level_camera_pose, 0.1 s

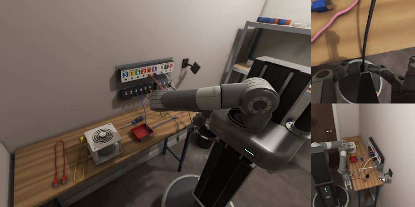R 346 774 850, -16 95 27, 92 4 39, 23, tips 0 -24 158, 30 125 157, 0 22 160, -30 125 157. Base. Camera 1562, 4 55 84, 100 -7 0
R587694463484595527592504539023t500500500i500500500m500500500r500500500 B500500500

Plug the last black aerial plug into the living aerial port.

R586694464484595528593504538022i500499501
